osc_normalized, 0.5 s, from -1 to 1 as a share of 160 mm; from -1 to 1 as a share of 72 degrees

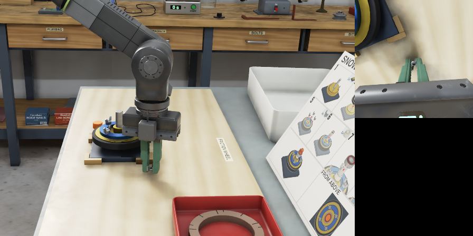R 601 -130 37, 0 0 -100, 97 -26 0, 11. Base. Camera 581 -1016 500, 7 93 -37, 100 -7 4

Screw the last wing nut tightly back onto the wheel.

[-0.013, 0.049, 0.432, 0.001, 0.000, 0.072, 1.00, 0.000, 0.000, 0.000]
